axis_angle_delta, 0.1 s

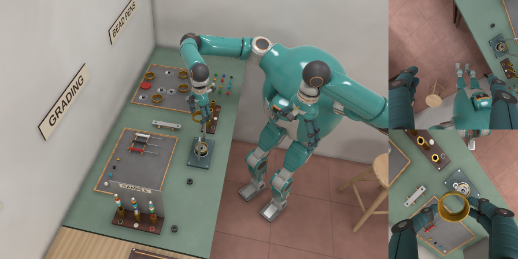R 476 -192 218, 0 0 -100, 2 100 0, 52, tips 0 -35 145, 12 34 146, -12 34 146. L 431 218 444, 0 0 -100, 0 -100 0, 126, tips 0 75 145, 12 -74 147, -12 -74 147. Base. Camera 1127 515 1222, -44 -49 -75, -76 65 2

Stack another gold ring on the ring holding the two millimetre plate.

right position: 1.1 3.6 -2.2; rotation: 0.55 -0.81 0.19 0.2; gripper: 3.7; thumb: 0.0 1.2 -0.2; index: 0.0 -1.1 -0.2; middle: 0.0 -1.0 -0.2
left position: 0.0 0.0 0.0
